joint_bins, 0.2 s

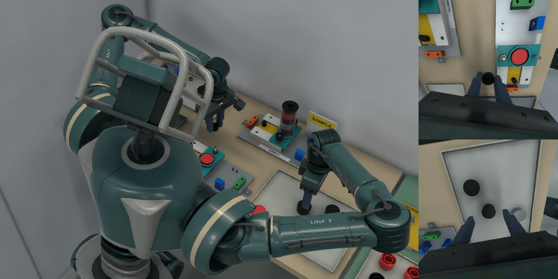R joints 107 48 -112 114 -83 77 -43, 414 -200 81, -1 0 -100, -96 -26 1, 63. L joints 114 41 -115 117 -78 75 155, 394 154 110, 1 1 -100, -100 10 -1, 27. Torso joints 373. Base. Camera -390 -606 1192, 49 49 -72, 71 -70 1

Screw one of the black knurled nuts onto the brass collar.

128 128 128 128 128 128 128 146 130 116 128 139 128 122 138 44 128 128 128 128
